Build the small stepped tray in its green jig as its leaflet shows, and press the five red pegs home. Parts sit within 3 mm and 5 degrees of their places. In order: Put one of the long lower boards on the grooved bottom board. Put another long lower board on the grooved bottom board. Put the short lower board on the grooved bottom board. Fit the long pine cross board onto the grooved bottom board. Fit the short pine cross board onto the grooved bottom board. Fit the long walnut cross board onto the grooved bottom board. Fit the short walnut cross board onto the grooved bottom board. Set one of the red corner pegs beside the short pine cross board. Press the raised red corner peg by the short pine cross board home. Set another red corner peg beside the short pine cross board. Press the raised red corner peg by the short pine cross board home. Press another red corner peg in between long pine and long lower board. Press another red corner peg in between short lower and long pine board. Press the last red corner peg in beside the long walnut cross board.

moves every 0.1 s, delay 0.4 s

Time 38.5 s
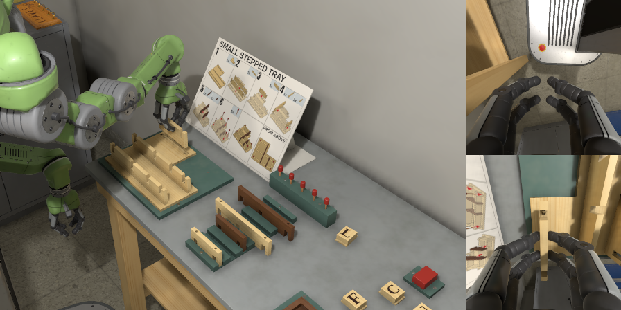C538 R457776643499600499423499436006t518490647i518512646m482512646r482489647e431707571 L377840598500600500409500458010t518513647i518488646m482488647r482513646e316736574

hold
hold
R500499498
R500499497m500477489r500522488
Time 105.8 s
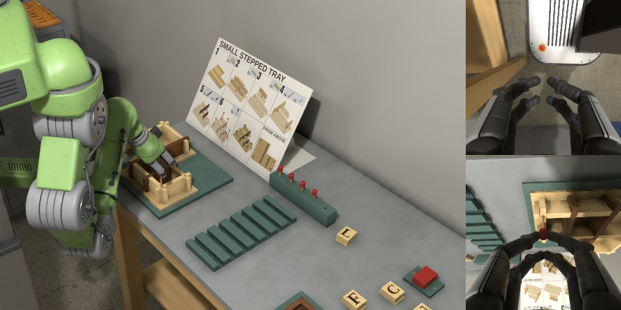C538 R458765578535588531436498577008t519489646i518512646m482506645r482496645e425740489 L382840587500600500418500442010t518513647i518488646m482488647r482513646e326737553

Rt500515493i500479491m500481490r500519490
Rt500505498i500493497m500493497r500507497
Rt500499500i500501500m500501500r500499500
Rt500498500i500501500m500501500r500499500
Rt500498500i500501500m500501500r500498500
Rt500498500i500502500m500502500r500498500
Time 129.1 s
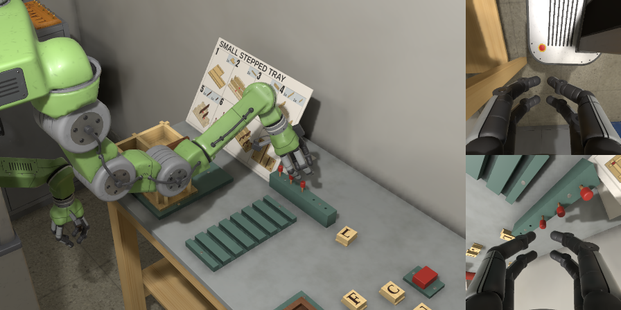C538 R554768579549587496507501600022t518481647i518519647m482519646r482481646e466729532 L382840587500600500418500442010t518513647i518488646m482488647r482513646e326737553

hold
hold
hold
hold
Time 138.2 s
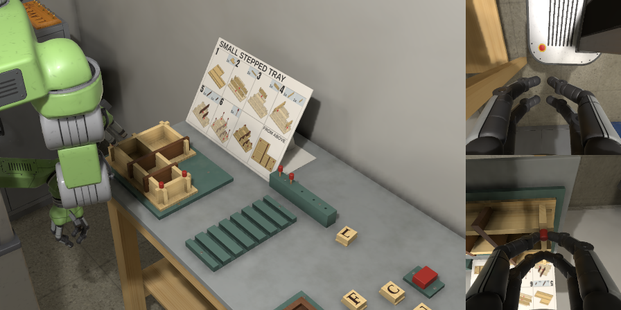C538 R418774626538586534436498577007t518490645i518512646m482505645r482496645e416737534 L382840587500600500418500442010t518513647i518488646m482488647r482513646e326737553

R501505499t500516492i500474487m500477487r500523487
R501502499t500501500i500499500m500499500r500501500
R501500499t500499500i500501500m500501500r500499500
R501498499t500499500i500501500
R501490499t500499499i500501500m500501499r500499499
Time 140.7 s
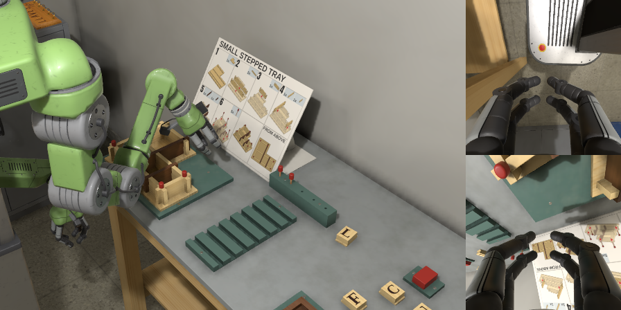C538 R494764604549586513476499597023t519481646i518519646m482518646r482481646e438737529 L382840587500600500418500442010t518513647i518488646m482488647r482513646e326737552

R552500484500509499500
R552498485500509499500
R552499485500509499500
R551501485500509499500
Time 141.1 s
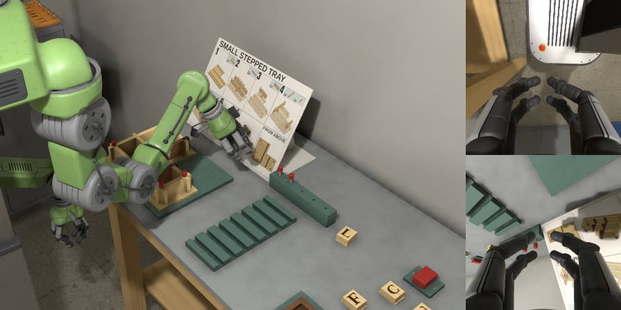C538 R516764597551586506489500599023t519481646i518519646m482518646r482481646e446736531 L382840587500600500418500442010t518513647i518488646m482488647r482513646e326737553

R547505486500508499500
R535514489500506499500
R521522493501504499500
R509523497
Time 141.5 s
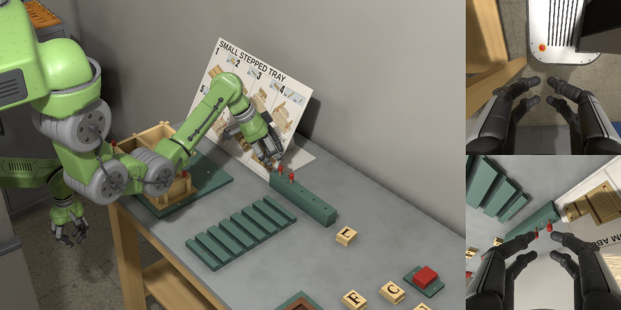C538 R535764592551586500500500600023t519481646i518519646m482518646r482481646e455733534 L382840587500600500418500442010t518513647i518488646m482488647r482513646e326737553

R501519499
R498511500500500500500
hold
hold
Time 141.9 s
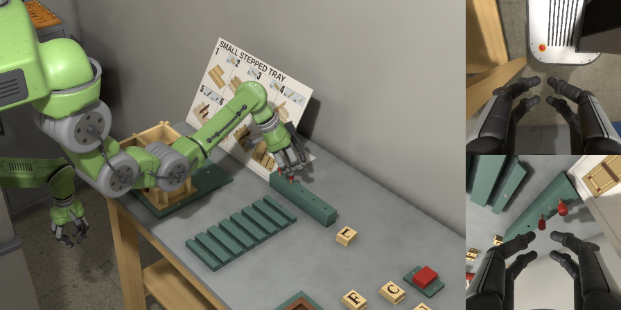C538 R549772588551586495509500600023t519481646i518519646m482518646r482481646e463730536 L382840587500600500418500442010t518513647i518488646m482488647r482513646e326737552

hold
hold
hold
R498498499
hold
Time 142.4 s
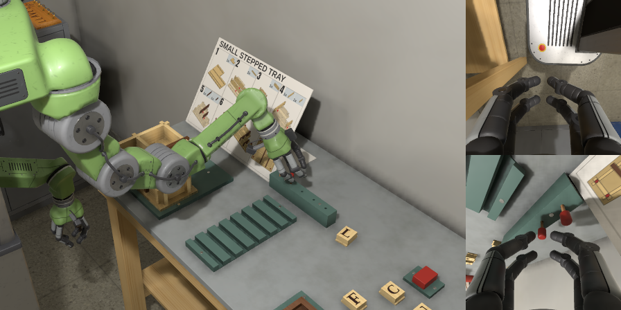C538 R548775588551586495509500600023t519481646i518519646m482518646r482481646e463731536 L382840587500600500418500442010t518513647i518488646m482488647r482513646e326737553

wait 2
R499500499t500505500i500496500m500496500r500504500
R499501498
Rt500505500r500504500
Rt500505500i500496500m500496500r500504500
Rt500505500i500496500r500504500
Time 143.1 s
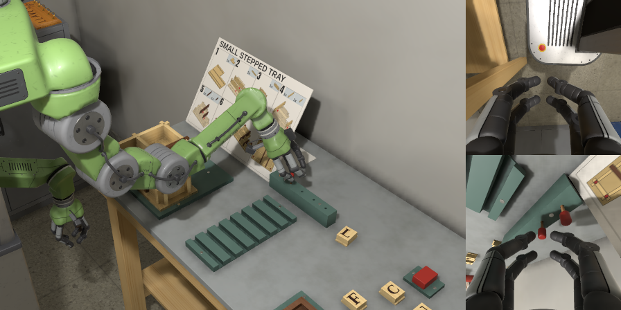C538 R548775588551586495509500600022t519481646i518519646m482518646r482482646e463731536 L382840587500600500418500442010t518513647i518488646m482488647r482513646e326737553

Rt500502500i500499500m500496500r500504500
Rt500499499i500501500m500496500r500504500
Rt500499500m500496501r500504501
Rm500496500r500504500
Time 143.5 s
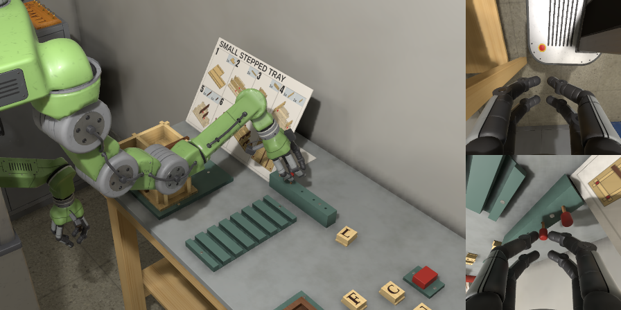C538 R548775588551586495509500600012t519487647i518515646m482514646r482486646e463732536 L382840587500600500418500442010t518513647i518488646m482488647r482513646e326737553

Rm500495500r500505500
Rt500506497i500492497m500492496r500508496
R500497499t500519491i500473487m500475486r500525485
R499489499t500503499i500497499m500496498r500504498
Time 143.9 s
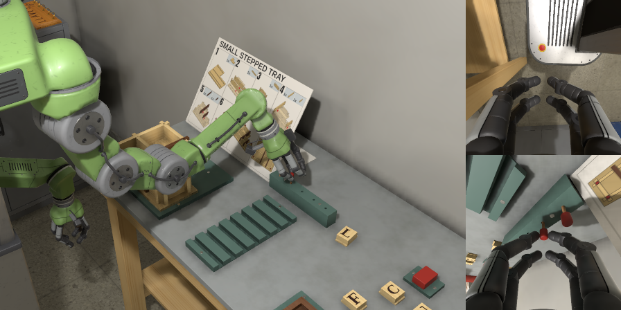C538 R548775588551586495509500600013t519487647i518516647m482509647r482491647e463732536 L382840587500600500418500442010t518513647i518488646m482488647r482513646e326737553

R499478500t500514494i500480491m500480489r500521489
R499467500t500526485i500465478m500465475r500535475
R497460501500499500500t499532479i500457469m500458466r500542465e503485504 Le500500500
R488458507500497500500i500458470r500541466
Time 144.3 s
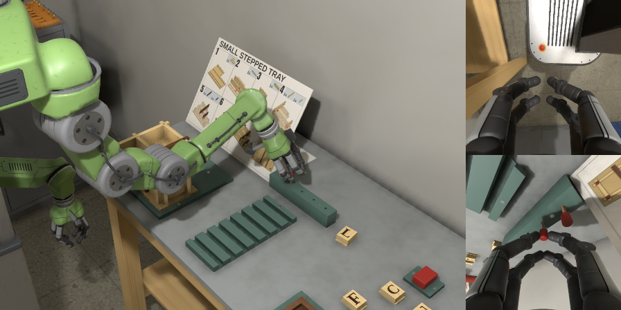C538 R548775587551586495509500600008t519489646i518513646m482505645r482495645e463731536 L382840587500600500418500442010t518513647i518488646m482488647r482513646e326737553

R477462514500495500500t500530480m500459467
R467474522500493500500t500529481
R460488527500491500500
R456497530499490500500
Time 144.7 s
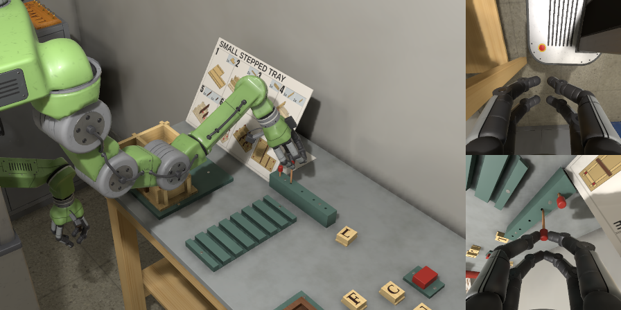C538 R547761588552586496508500600007t518490645i518513645m482505645r482496645e463727537 L382840587500600500418500442010t518513647i518488646m482488647r482513646e326737552

R455498530500490500500
R455499530500490501500
R456500529500490501500
R456500529500490500500
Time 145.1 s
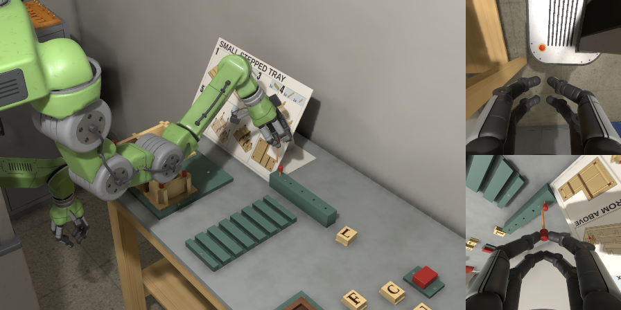C538 R533752598552585502497500600007t518491645i518513645m482505645r482496645e456726539 L382840587500600500418500442010t518513647i518488646m482488647r482513646e326737553

R456500529500489500500
R456499530500489500500
R456499530500490501500
R456499529501490501500
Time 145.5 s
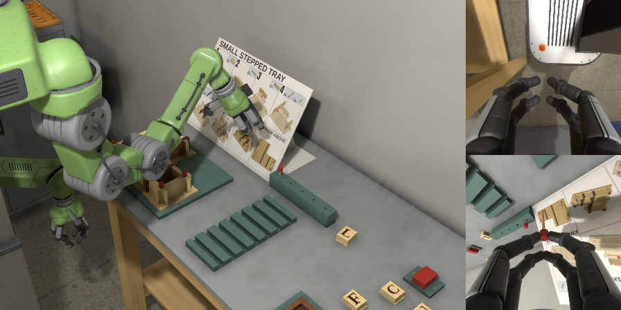C538 R515752611551586509482500598007t518491645i518513645m482505645r482496645e449727542 L382840587500600500418500442010t518513647i518488646m482488647r482513646e326737553

R456500529501489500500
R457500529500489500500
R456499529500490500500
R456499529501490500500
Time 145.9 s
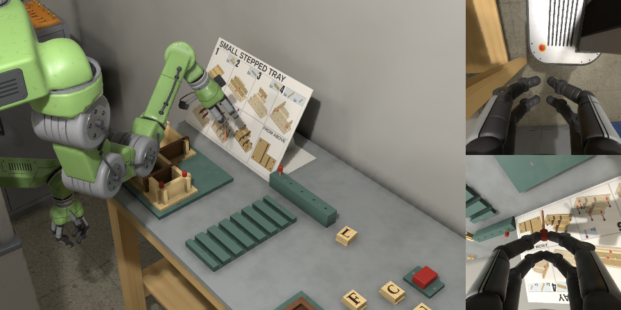C538 R496752624549586516468501595007t518491645i518513645m482505645r482496645e442727546 L382840587500600500418500442010t518513647i518488646m482488647r482513646e326737553

R456499529501489501500
R457500529500489501500t501529482i499457470
R458499528500489500500
R462502525501491500500
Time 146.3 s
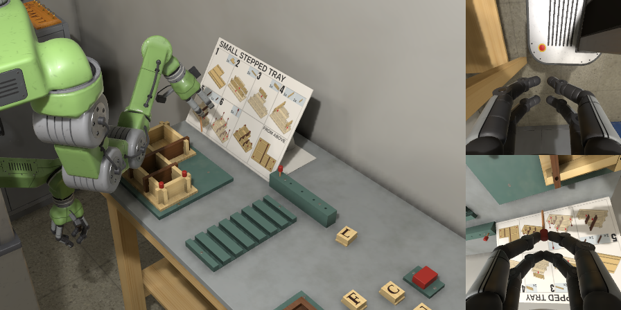C538 R478752637547585523454501589007t518491645i518513645m482505645r482496645e435725551 L382840587500600500418500442010t518513647i518488646m482488647r482513646e326737553

R468505522501492501500
R478510515501494501500
R487513509501496500500
R495510503
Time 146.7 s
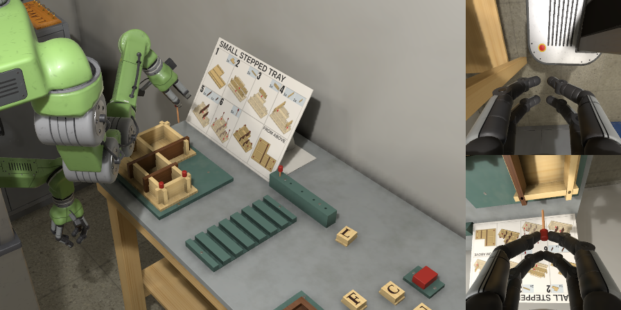C538 R462752648543586529443501582007t519491645i518513645m482505645r482496645e431722556 L382840587500600500418500442010t518513647i518488646m482488647r482513646e326737553

hold
hold
hold
hold
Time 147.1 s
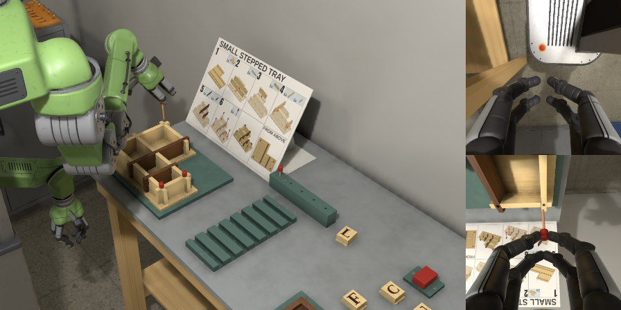C538 R452757655540585533436501577007t519491645i518513645m482505645r482496645e427721560 L382840587500600500418500442010t518513647i518488646m482488647r482513646e326737553

hold
R501499498
hold
hold
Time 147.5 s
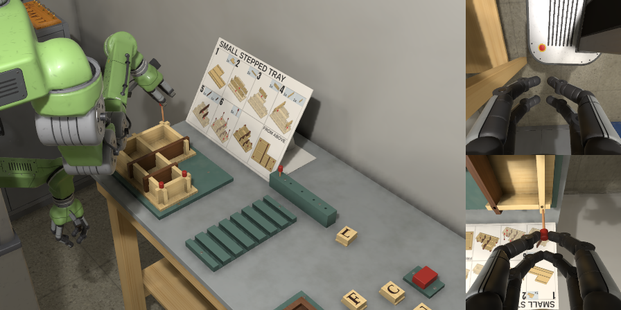C538 R452757656540585533436500577007t519491645i518513645m482505645r482496645e427721559 L382840587500600500418500442010t518513647i518488646m482488647r482513646e326737553

hold
R500500498500500501500
R501501497501500501500
R501502496502500501500
R500504497
R500505498
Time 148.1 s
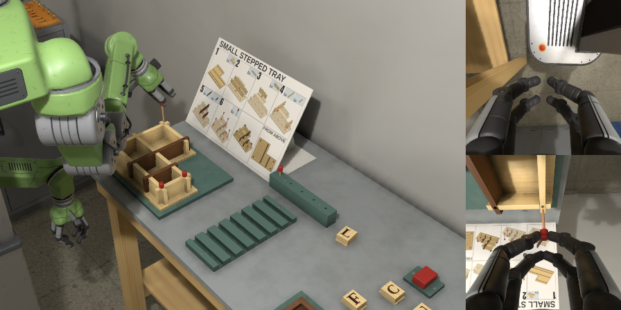C538 R452757655540585533436500577007t519491645i518513645m482505645r482496645e427721559 L382840587500600500418500442010t518513647i518488646m482488647r482513646e326737553

R500506499
R500506499
R500504499
hold
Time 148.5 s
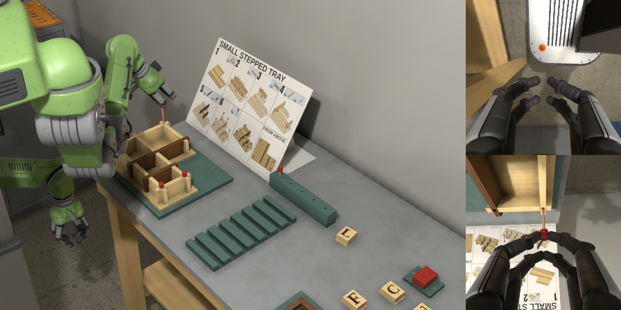C538 R452759655539585535436498577007t519491645i518513645m482505645r482496645e427723558 L382840587500600500418500442010t518513647i518488646m482488647r482513646e326737553

hold
R500500499
R500504499
R500508499
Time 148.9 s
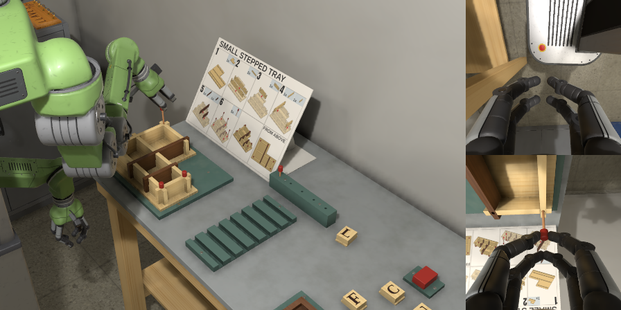C538 R452761655539585535436498577007t519491645i518513645m482505645r482496645e427724557 L382840587500600500418500442010t518513647i518488646m482488647r482513646e326737553

R500512499t499529482i500457468
R500513499
R500515498
R500516497
R500518497
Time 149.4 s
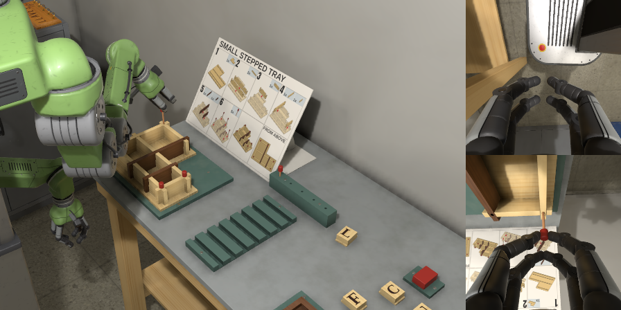C538 R452763655539585535436498577007t519491645i518513645m482505645r482496645e427725557 L382840587500600500418500442010t518513647i518488646m482488647r482513646e326737553

R500518498i500458469
R500521497
R501518498
R501516498
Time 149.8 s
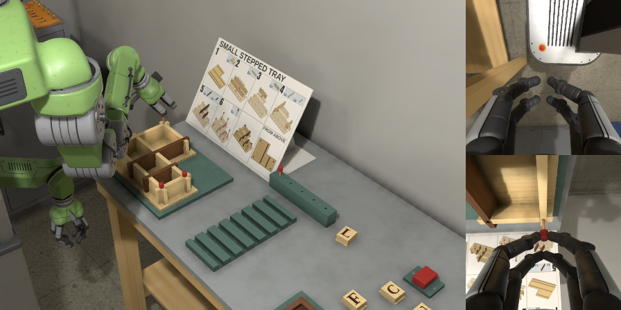C538 R452768655539585535436498577007t518490645i518513645m482505645r482496645e427726556 L382840587500600500418500442010t518513647i518488646m482488647r482513646e326737553

R501514498
R500511498
R500509497
hold
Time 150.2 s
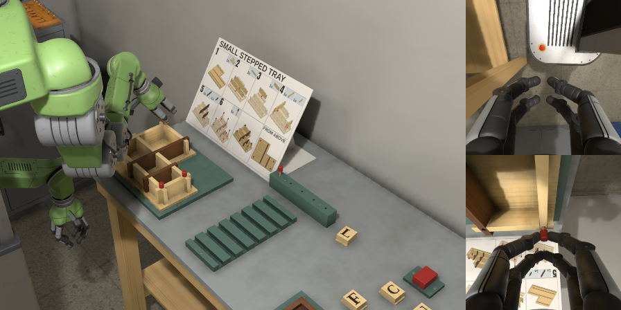C538 R452773655539585535436498577007t518490645i518513645m482505645r482496645e427727556 L382840587500600500418500442010t518513647i518488646m482488647r482513646e326737553

hold
R501505498t501522488i499466480m500467478r500533477
R501502498t500508497i500487495m500487494r500513494
R501501499t500499500i500500501m500501500r500500501
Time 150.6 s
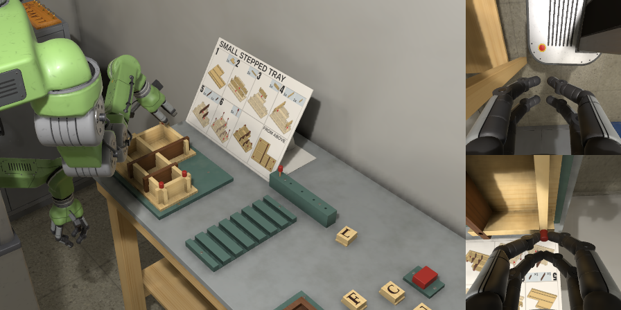C538 R452774655539585535436498577007t518490645i518513645m482505645r482496645e427727556 L382840587500600500418500442010t518513647i518488646m482488647r482513646e326737553

R501498498t500499500i500501500r500499500
R502490497500501500500t500499499m500501499r500499499
R507481495499503501500t500499499i500501499m500501499r500498499
R518478488498508503500t500494500i500504500m500506500r500493500
